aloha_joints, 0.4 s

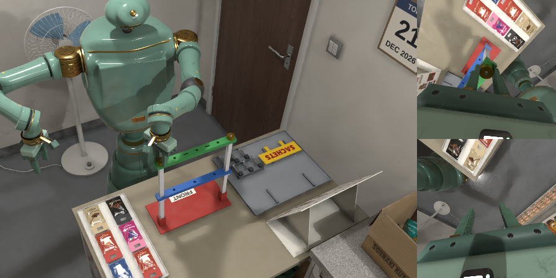R joints 94 76 -83 108 -129 121 -70, 399 -411 352, 1 0 -100, 87 -49 0, 55. L joints 90 -9 -56 44 120 -145 -134, 547 -15 399, 0 0 -100, -85 -52 0, 28. Torso joints 453. Base. Camera 1556 -291 1543, -65 29 -70, 35 94 7
[1.576, -0.157, -0.985, 0.770, 2.096, -2.523, -2.337, 0.25, 1.636, 1.329, -1.440, 1.886, -2.243, 2.105, -1.213, 0.50, 0.453, 0.000, 0.000, 0.000]

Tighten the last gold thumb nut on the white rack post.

[1.583, -0.149, -1.009, 0.779, 2.113, -2.510, -2.214, 0.20, 1.636, 1.330, -1.440, 1.887, -2.243, 2.106, -1.212, 0.50, 0.453, 0.000, 0.000, 0.000]
